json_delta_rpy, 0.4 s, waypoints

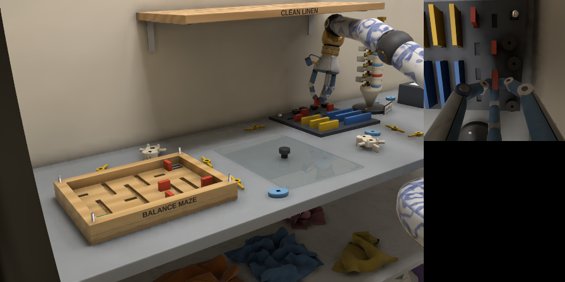R 666 -63 63, -2 25 -97, 84 -51 -15, 6, tips 0 -10 147, 10 7 147, -8 5 146. Base. Camera -446 1082 433, 81 -50 -32, -54 -84 -3

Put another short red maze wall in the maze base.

{"arm": {"position": {"x": -17.6, "y": 46.8, "z": 10.0}, "rotation": {"roll": 13.8, "pitch": -2.6, "yaw": 3.8}, "grip": 0.00, "thumb": {"thumb_x": 0.0, "thumb_y": 11.4, "thumb_z": -5.5}, "index": {"index_x": -14.0, "index_y": -13.0, "index_z": -9.0}, "middle": {"middle_x": 10.3, "middle_y": -6.2, "middle_z": -6.4}}, "base": {"forward": -0.1, "left": -0.4, "turn_left": 0.0}}
